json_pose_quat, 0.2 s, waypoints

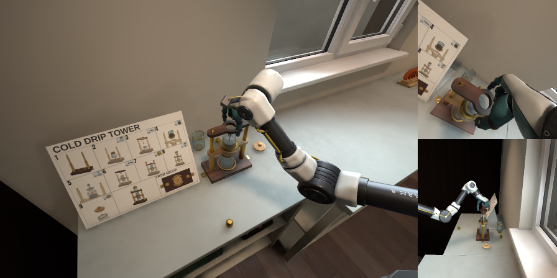R 591 -455 235, 0 1 -100, 66 -75 -1, 48, tips 15 4 125, 15 91 125, 7 43 68, -10 42 59, -21 40 55. Base. Camera 535 63 662, 19 -70 -69, -96 -27 1
{"arm": {"position": [0.591, -0.455, 0.235], "rotation": [0.005, -0.935, -0.355, -0.003], "gripper": 0.048, "thumb": [0.015, 0.004, 0.125], "index": [0.015, 0.091, 0.125], "middle": [0.007, 0.043, 0.068], "ring": [-0.010, 0.042, 0.059], "little": [-0.021, 0.040, 0.055]}, "base": [0.000, 0.000, 0.000]}

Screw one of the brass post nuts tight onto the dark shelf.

{"arm": {"position": [0.591, -0.454, 0.240], "gripper": 0.049, "thumb": [0.015, 0.003, 0.124], "index": [0.016, 0.090, 0.125], "middle": [0.007, 0.044, 0.072], "ring": [-0.010, 0.041, 0.062], "little": [-0.021, 0.040, 0.056]}}
